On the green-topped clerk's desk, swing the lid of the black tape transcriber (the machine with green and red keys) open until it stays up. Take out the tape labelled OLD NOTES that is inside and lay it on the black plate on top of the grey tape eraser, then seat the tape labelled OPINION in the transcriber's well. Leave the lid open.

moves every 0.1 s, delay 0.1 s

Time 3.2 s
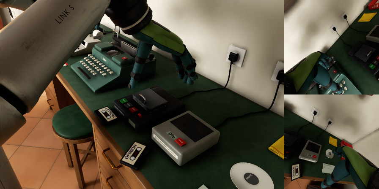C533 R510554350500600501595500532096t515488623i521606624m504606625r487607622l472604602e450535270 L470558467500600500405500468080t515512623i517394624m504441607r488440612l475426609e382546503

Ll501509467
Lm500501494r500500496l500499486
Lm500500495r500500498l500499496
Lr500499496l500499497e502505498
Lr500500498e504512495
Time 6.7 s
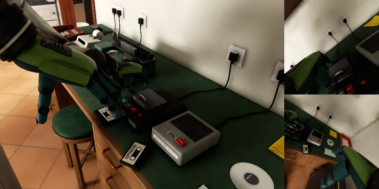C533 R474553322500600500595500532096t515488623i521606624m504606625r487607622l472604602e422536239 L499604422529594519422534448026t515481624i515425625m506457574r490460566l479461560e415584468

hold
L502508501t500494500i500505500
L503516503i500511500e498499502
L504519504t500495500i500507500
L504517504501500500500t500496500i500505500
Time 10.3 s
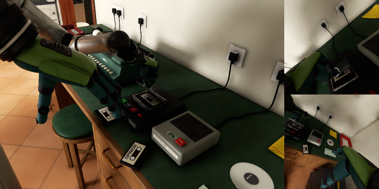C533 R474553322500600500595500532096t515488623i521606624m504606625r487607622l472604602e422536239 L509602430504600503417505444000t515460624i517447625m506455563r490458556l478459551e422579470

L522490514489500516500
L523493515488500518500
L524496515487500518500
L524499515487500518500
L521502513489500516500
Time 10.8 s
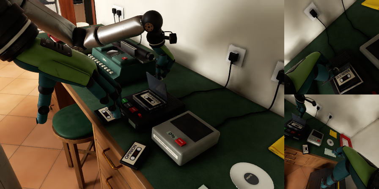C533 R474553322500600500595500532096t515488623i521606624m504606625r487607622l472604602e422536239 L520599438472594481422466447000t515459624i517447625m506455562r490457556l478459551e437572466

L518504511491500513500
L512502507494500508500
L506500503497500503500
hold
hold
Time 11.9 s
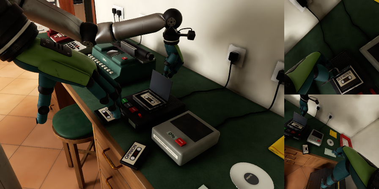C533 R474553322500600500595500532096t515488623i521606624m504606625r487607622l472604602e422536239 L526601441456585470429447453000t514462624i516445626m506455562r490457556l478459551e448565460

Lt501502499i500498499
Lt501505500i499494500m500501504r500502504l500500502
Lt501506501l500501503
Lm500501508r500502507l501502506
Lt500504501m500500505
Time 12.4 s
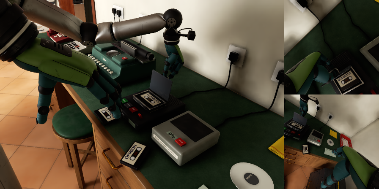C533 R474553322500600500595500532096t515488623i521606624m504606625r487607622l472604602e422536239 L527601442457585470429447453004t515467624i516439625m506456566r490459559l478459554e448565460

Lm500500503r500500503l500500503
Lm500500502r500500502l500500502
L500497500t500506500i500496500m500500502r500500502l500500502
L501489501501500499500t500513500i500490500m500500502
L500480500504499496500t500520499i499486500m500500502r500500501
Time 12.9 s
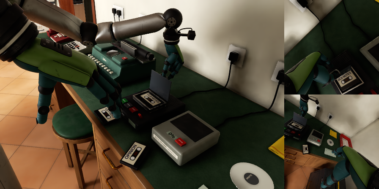C533 R474553322500600500595500532096t515488623i521606624m504606625r487607622l472604602e422536239 L526600442457585471429447453011t515472624i515436625m507456572r490459565l478461559e448565460

L492475497508499488500t500518499i499487500m500500502
L481477490513500482500t500506500i500492500
L466485479515500479500t500498501
L458498472514500480500
L463519475511500483500t500497500
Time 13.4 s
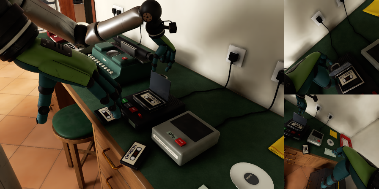C533 R474553322500600501595500532096t515488623i521606624m504606625r487607622l472604602e422536239 L515590435486599491419484444033t515487625i515421625m507456574r490459566l478461559e434572468

L475536483509500487500e468518508
L489544493505500493500e477513504
L498543499502500497500e483510500
L501534501501500499500
L500523500
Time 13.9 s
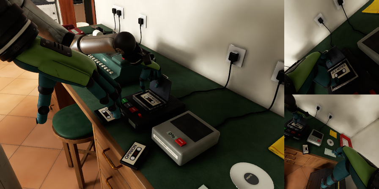C533 R474553322500600500595500532096t515488623i521606624m504606625r487607622l472604602e422536239 L509609431500600500417500443031t515485624i515421625m507456574r490459566l478461559e423578470

L500512500
hold
hold
L500506498
L499512497
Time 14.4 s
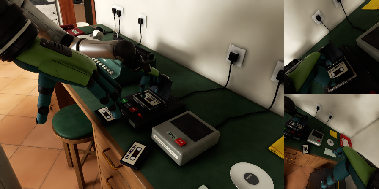C533 R474553322500600500595500532096t515488623i521606624m504606625r487607622l472604602e422536239 L509614431500600500417500444031t515485624i515421625m507456574r490459566l478461559e422580469

L499513498
L500510499
L500507500
L500506500
L499505501
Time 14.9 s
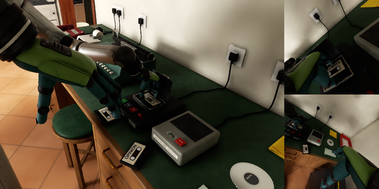C533 R474553322500600500595500532096t515488623i521606624m504606625r487607622l472604602e422536239 L509619430500600500417500444030t515485624i515423625m507456574r490459566l478461559e421581468

L499505501
Lt500501500i499496500
hold
Lt500498500i500501500
Lt500495500i500504500
hold
Lt500496500i500503500
Lt501491499i501507499m500500498r500500498l501500498
Lt501486498i501512498m500500497r500500497
Lm500500497r500500497l501500497
L499501500m500500497r500500497
L499495500m500500497r500500497l500500498
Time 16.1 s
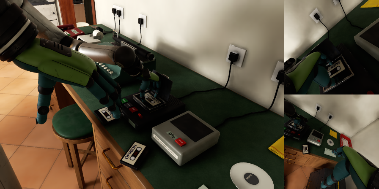C533 R474553322500600500595500532096t515488623i521606624m504606625r487607622l472604602e422536239 L509619430500600500417500444029t515484624i515424625m507456571r490460563l479460556e420581468

L499484499m500500497r500500497l500500498
L500473496
L505468486m500500497r500499497l500499498e517494494
L511469476499500499500
L520480466m500500497r500499498l500499498
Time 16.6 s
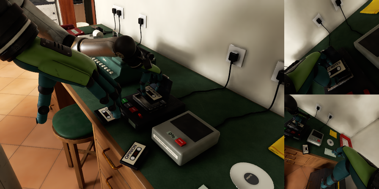C533 R474553322500600500595500532096t515488623i521606624m504606625r487607622l472604602e422536239 L511606424501600500417500444029t515484624i515424625m507456566r490459558l478460553e427579465

L528493460499500500500
L532499458498501500500m500499498r500499499l500499498
L533500458498501499500
L533501457499500498500
L532501458499500498500r499499499
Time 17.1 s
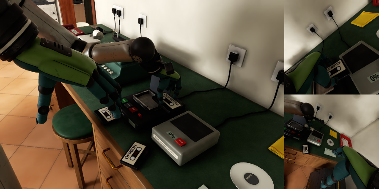C533 R474553322500600500595500532096t515488623i521606624m504606625r487607622l472604602e422536239 L526604404501600497417500444030t515484624i515424625m507455563r490458557l478458551e440579448

L530501461
L527502465498500499500
L520507474e513491477
L512511485
L506509494
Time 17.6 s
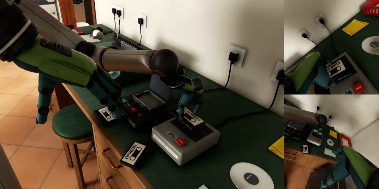C533 R474553322500600500595500532096t515488623i521606624m504606625r487607622l472604602e422536239 L540606386502600495417499444030t515484624i515424625m507455563r490457556l478458551e452574429

hold
L500501500500500499500
hold
hold
hold
L505507503498500499500
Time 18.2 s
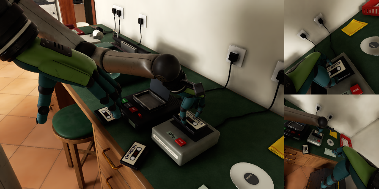C533 R474553322500600500595500532096t515488623i521606624m504606625r487607622l472604602e422536239 L541608385504600495417500444030t515484624i515424625m507455563r490457556l478458551e452574427

L509513506
L507514505499500499500
L503510501499500499500
L500506500
hold
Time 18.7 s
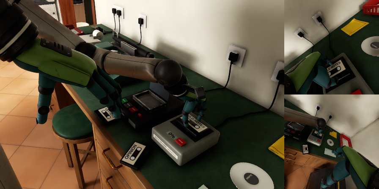C533 R474553322500600500595500532096t515488623i521606624m504606625r487607622l472604602e422536239 L544613387505600493417500444030t515484624i515424625m507455563r490457556l478458551e451574427

hold
Lt500488498i501511498r500500501l500500501
Lt500493499i500505499m500501504r501502503
Lt500499500i500499500m500499507r500501505l501502505
Lt500502500i500496500m500501510r500501505l501502507
Lr500501504l501502506
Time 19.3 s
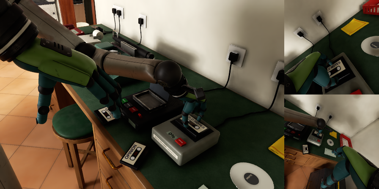C533 R474553322500600500595500532096t515488623i521606624m504606625r487607622l472604602e422536239 L544613387505600493417500444030t515484624i515423625m507455569r490459560l478460554e451575427

Lt500503500i500496500r500500502l500501504
Lr500500502l500500502
Li500500501r500500502
Li500501500r500500502
Li500501500
Lr500501501
hold
L500494500500501500500
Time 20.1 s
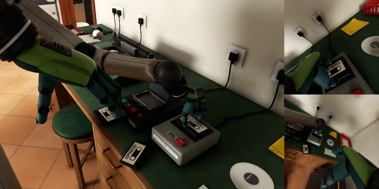C533 R474553322500600500595500532096t515488623i521606624m504606625r487607622l472604602e422536239 L544613387505600493417500444033t515487624i515420625m507457574r490460566l478461560e451574427

L499484499500503500500
L496480498501510500500t500499500
L490486497502522500500
L486493496502532500500e492502532
L484496494502536500500e492500535
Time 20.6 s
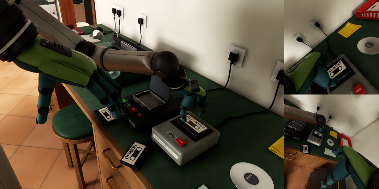C533 R474553322500600500595500532096t515488623i521606624m504606625r487607622l472604602e422536239 L542607386504600494409501459033t515486624i515420625m507457574r490460566l478461560e451574432

L484498494502536500500
L484498494502536500500
L484498494502536500500
L483498493502537500500
L483498493501537500500
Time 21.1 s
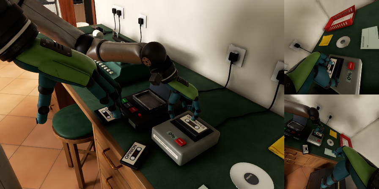C533 R474553322500600500595500532096t515488623i521606624m504606625r487607622l472604602e422536239 L532606383501600498405501531033t515486624i515420625m507457574r490460566l478461560e447572450

L484498494501537500500
L484498494500537500500
L483500494500536500500
L483500494500536501500
L484500494499537501500
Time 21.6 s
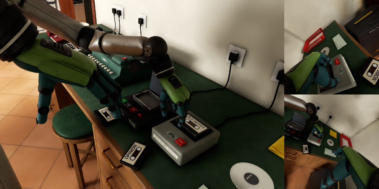C533 R474553322500600500595500532096t515488623i521606624m504606625r487607622l472604602e422536239 L523605380501600500440500580033t515486624i515420625m507457574r490460566l478461560e448568456

L484501493499536501500
L483500493500536500500
L483500494500537500500
L484501494500536501500
L484502494500536501500
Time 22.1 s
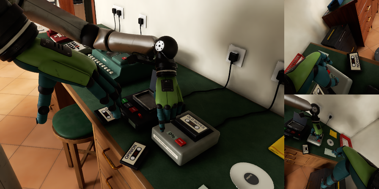C533 R474553322500600500595500532096t515488623i521606624m504606625r487607622l472604602e422536239 L514605376501600500505500600033t515486624i515420625m507457574r490460566l478461560e453564452

L484502493500537501500
L485503494500536501500
L485503494500536500500
L485503495500537500500
L486503495500536500500
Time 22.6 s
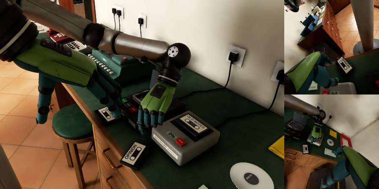C533 R474553322500600500595500532096t515488623i521606624m504606625r487607622l472604602e422536239 L505607373500600500567500575033t515486624i515420625m507457574r490460566l478461560e459561440

L486504494500536500500
L486505494501536500500e511486478
L487508495501537500500e513479480
L492512497500536500500e513477480
L494518497500537500500e511478476
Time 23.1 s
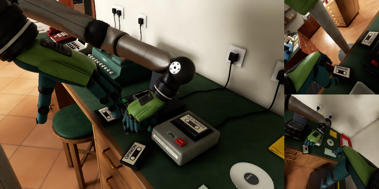C533 R474553322500600500595500532096t515488623i521606624m504606625r487607622l472604602e422536239 L498609371500600500599500516033t515486624i515420625m507457574r490460566l478461560e465554428

L497523499500536500500e506486473
L499524500500531500500e501496475
L500521500500521500500
L500515500500511500500
L500507500500504500500
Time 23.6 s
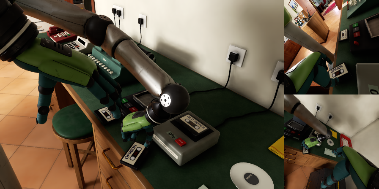C533 R474553322500600500595500532096t515488623i521606624m504606625r487607622l472604602e422536239 L496621370500600500591500459033t515486624i515420625m507457574r490460566l478461560e468549416

L500503500
hold
hold
hold
L499507498500501500500
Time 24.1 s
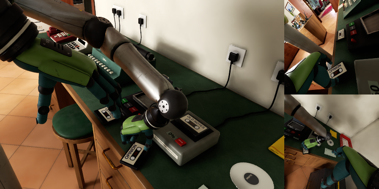C533 R474553322500600500595500532096t515488623i521606624m504606625r487607622l472604602e422536239 L497623370500600500589500455033t515486624i515420625m507457574r490460566l478461560e467549415

L499513496
L499514497500501500500
L499511499
L500509499
L500507500
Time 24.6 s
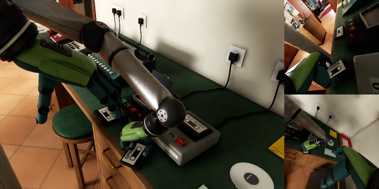C533 R474553322500600500595500532096t515488623i521606624m504606625r487607622l472604602e422536239 L496629369500600500589500454033t515486624i515420625m507457574r490460566l478461560e466552412

L500504500
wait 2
Lt500497500i500503500
Lt500495500i500505500
hold
Li500505500
Lt500496500i500505500
Lt500496500i501500500
Lt500501500i501501500
Lt500495499i501506499m500500499
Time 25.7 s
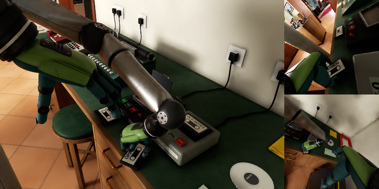C533 R474553322500600500595500532096t515488623i521606624m504606625r487607622l472604602e422536239 L496629369500600500589500454029t515483624i515422625m507457574r490460566l478461560e465552411

Lt501490499i501511499m500500497r500500497l501500497
Lt501487498i502515498
L500501500m500500497r500500497
L500497500m500500497r500500497l501500498
L500490500i501514498m500500497l501499498
L500477501500495500500m500500497r500500497l500500498
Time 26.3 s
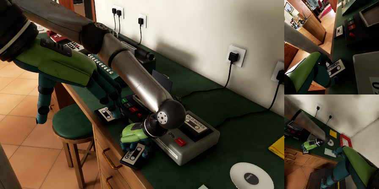C533 R474553322500600500595500532096t515488623i521606624m504606625r487607622l472604602e422536239 L496629369500600500589500454028t515483624i516423626m507457569r490460561l479461556e466552412

L501466502500487500500m500500497r500500497l500500498
L502458504500477500500e508483530
L501457507500468500500m500500497r500499498l500499498e509478537
L502465510500464500500e505483541
L502478512500463501500e498494541
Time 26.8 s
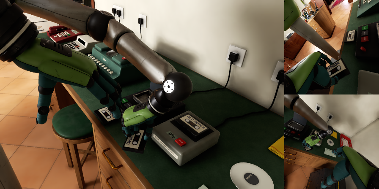C533 R474553322500600500595500532096t515488623i521606624m504606625r487607622l472604602e422536239 L496611370501600500599500484028t515483624i515423626m507457566r490460558l479460553e469545424

L502490513499464501500m500499498r500499499l500499499e493502540
L503496514499463501500
L503499515499463500500
L503499516500464500500m500499500r499499499l500499499
L503500516500464500500
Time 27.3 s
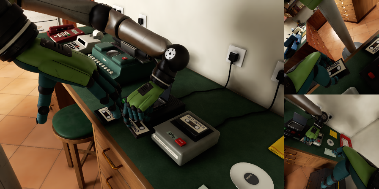C533 R474553322500600500595500532096t515488623i521606624m504606625r487607622l472604602e422536239 L498605378500600500583500556029t515483624i515423626m507455563r490459557l478459552e463546451

L503500515499464500500
L503500516499464500500
L503500516500464500500
L503500517500464500500
L503499517499464500500
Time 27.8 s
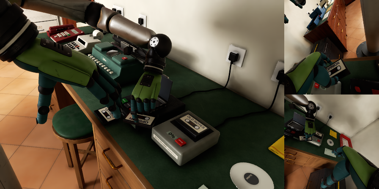C533 R474553322500600501595500532096t515488623i521606624m504606625r487607622l472604602e422536239 L499605387500600500529500596029t515483624i515423626m507455563r490458556l478458551e452547471

L503499518499464500500e478491531
L503499519500464500500
L503500519500464500500
L502500519500464500500
L503499519500464500500
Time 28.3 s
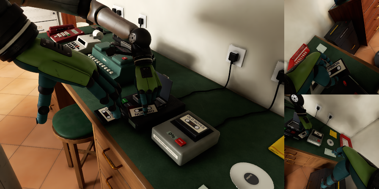C533 R474553322500600500595500532096t515488623i521606624m504606625r487607622l472604602e422536239 L501605395500600500470500595029t515483624i515423626m507455563r490458556l478458551e443543483

L503499519500464500500
L503500519499463500500
L503500519499464500500
L504500521499463500500
L504500522499463500500
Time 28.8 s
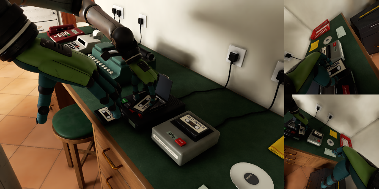C533 R474553322500600500595500532096t515488623i521606624m504606625r487607622l472604602e422536239 L502605407500600499413500550029t515483624i515423626m507455563r490458556l478458551e433544490

L503500524499464500500
L504500525499463500500
L504499524498464500500e501506497
L504500524498464500500e504506495
L505504525499464500500e505509492
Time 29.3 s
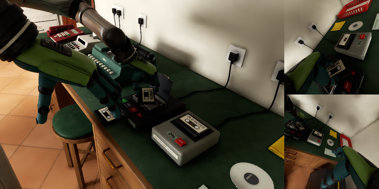C533 R474553322500600500595500532096t515488623i521606624m504606625r487607622l472604602e422536239 L504604418502600496400501491029t515483624i515423626m507455563r490458556l478458551e431547490

L506509525499466501500e506511491
L508514519499477501500
L508518513500488500500
L505514506
L502507502
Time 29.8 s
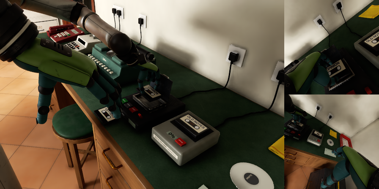C533 R474553322500600500595500532096t515488623i521606624m504606625r487607622l472604602e422536239 L508610430504600495417500444029t515483624i515423626m507455563r490458556l478458551e433552486

L501501500
hold
hold
L500507501500499500500
L500514502499499500500
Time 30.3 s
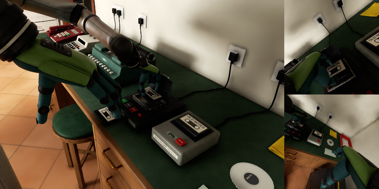C533 R474553322500600500595500532096t515488623i521606624m504606625r487607622l472604602e422536239 L509611430504600495417501444029t515483624i515423626m507455563r490458556l478458551e433552486

L499515502
L499512501
L500509500
L500508500
L500505500
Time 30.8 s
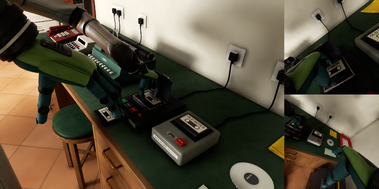C533 R474553322500600500595500532096t515488623i521606624m504606625r487607622l472604602e422536239 L509619430504600494417500444029t515483624i515423626m507455563r490458556l478458551e432555485

hold
L500501500
hold
Lr500499500
Lt501490499i501510499m500501502r500500501l501501502
Lt500497500i500503500m500502507r500501506
Lt500501500i500499500m500500508r501503506l501502507
Lt500502500i500498500m500500506r500501507l500501504
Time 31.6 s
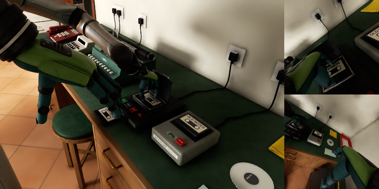C533 R474553322500600500595500532096t515488623i521606624m504606625r487607622l472604602e422536239 L508619430504600494417500444029t515483625i515423626m507457568r490459560l478459553e432555485

Li500497500m500500505
Lt500502500r500499503l500500502
Lr500500502
L500499500t500503500i500495500
L500494500t500508499i500490499l500501501
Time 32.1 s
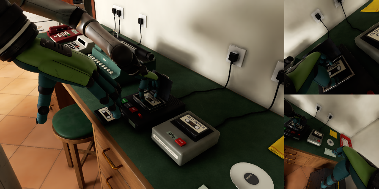C533 R474553322500600500595500532096t515488623i521606624m504606625r487607622l472604602e422536239 L508619430504600494417500444030t515485624i515423626m507456574r490460566l478460558e432555485

L500486499t499509499i499489499
L497476497t499508499i499490499
L492469495t500502500e502488505
L484464490t500504501i500494500e502487505
L478463485i500498501e503490503
